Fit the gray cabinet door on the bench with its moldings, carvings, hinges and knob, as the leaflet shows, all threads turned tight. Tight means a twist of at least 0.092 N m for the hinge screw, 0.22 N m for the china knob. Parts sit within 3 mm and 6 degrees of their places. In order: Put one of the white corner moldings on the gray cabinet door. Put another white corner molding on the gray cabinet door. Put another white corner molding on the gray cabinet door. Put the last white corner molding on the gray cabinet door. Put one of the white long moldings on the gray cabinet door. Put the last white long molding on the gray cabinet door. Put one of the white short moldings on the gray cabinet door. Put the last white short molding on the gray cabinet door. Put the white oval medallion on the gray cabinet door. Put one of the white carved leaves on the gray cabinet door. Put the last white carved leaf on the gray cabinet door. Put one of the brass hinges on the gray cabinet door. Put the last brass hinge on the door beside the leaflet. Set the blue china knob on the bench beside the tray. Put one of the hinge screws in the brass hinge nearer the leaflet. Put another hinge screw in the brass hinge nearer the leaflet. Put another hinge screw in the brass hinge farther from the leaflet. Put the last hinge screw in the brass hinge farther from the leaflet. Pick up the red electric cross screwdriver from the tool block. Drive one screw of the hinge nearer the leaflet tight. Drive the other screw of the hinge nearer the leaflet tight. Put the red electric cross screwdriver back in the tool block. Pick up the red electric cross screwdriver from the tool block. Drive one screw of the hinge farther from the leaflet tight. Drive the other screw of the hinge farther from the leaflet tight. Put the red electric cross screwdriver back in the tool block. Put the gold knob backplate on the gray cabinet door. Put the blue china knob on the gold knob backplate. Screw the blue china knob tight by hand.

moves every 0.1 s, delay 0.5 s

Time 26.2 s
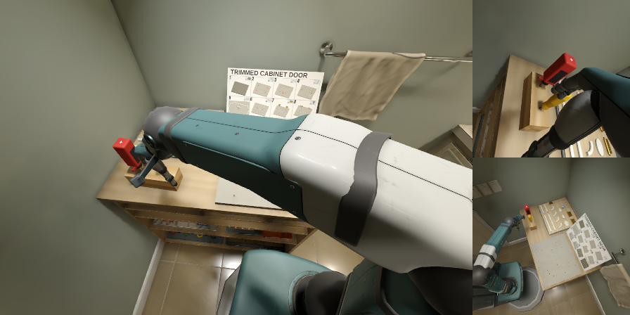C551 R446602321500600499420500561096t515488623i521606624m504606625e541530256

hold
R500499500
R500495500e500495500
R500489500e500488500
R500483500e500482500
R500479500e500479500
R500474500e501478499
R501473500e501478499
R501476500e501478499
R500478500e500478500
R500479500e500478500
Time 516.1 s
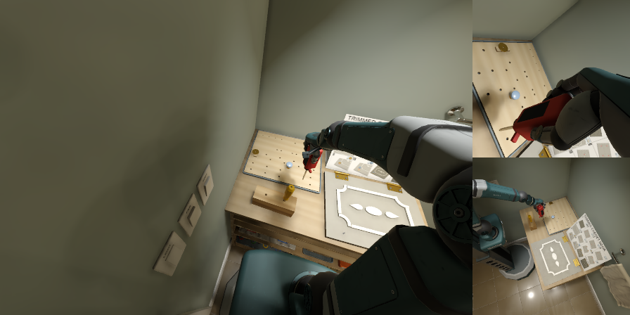C551 R567631359520598498490504599036t518520624i524570626m506571625e551530258

R458499485500492503500
R467503489500494502500
R480508494500496501500
R490513497
R496513499
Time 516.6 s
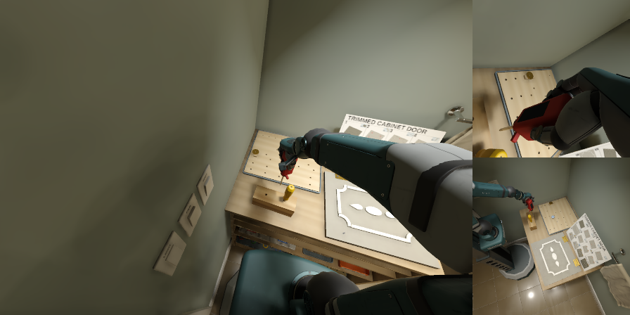C551 R544628350516599501476503597036t518520624i524570626m506571625e550529248

R498510500
R499505500500500500500
hold
hold
R501507501499500500500
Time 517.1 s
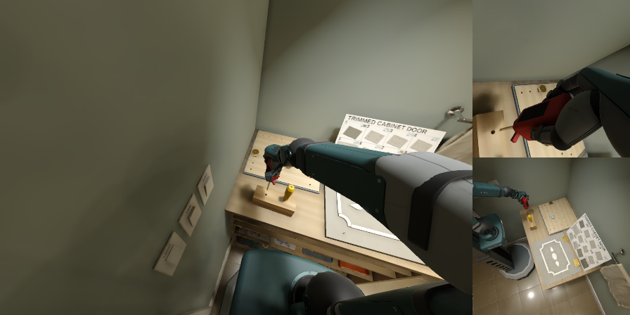C551 R533633346513599503468502595036t518520624i524570626m506571625e550530246

R501515502499499499500
R501516502
R500511500
R500508499
R500507499
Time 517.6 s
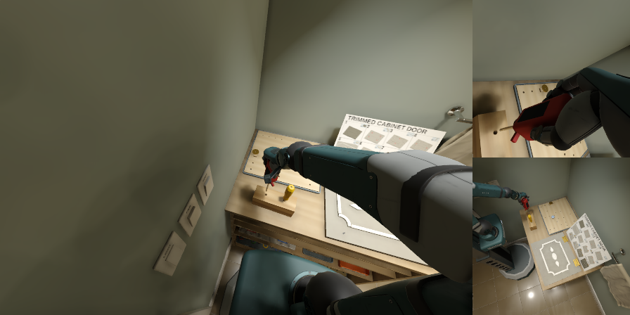C551 R533636346513599502468502595036t518520624i524570626m506571625e549529249

R501507500
R501506500
R500503500
hold
R500499500
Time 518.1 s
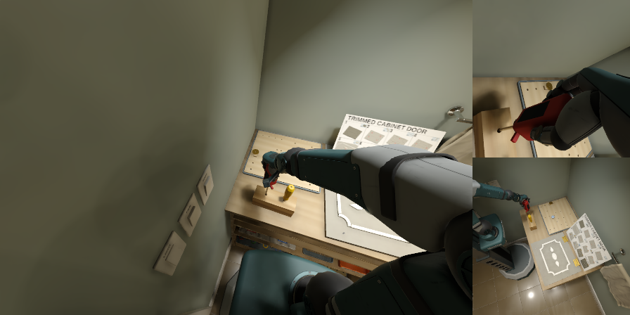C551 R533642347514599502467503594036t518520624i524570626m506571625e549530254

hold
R501500500
R500508500
R500517499
R500527499499500500500
R500525501
R501519499
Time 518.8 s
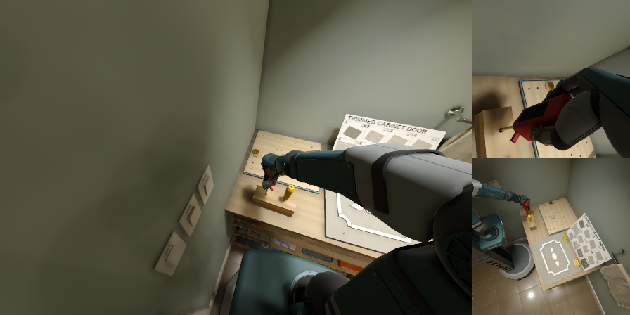C551 R533644346514599502467503594036t518520624i524570626m506571625e548530257

R501513499
R500508500
R500504500
R500501500
hold
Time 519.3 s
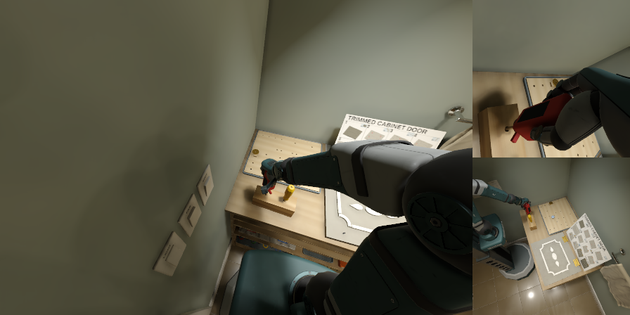C551 R533653346514599501467503594036t518520624i524570626m506571625e547531265

hold
Rt505538485i496471488m500492497
Rt505532490i495475491m500494498
Rt504524494i496480494m500497499
R500499500500501500500t502516497i498486496m499500500
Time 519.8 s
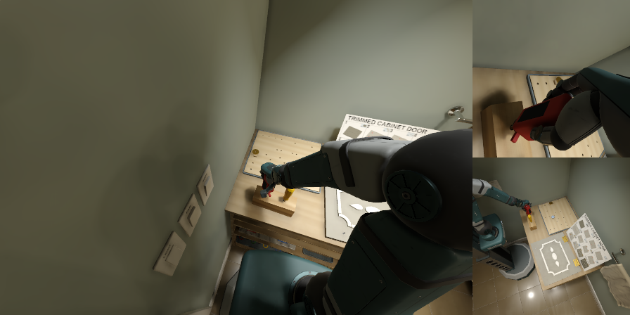C551 R533658346514599502467503594036t518520624i524570626m506571625e546532270

R501499500500504502500t500512498i500489497m499501500
R501499501500507505500t499510498i500491497m499502500
R502499501499511507500t499509499i500492498
R503499501499514509500t499507500i500492499m499500500
R503499501499515510500t499505500i500493499
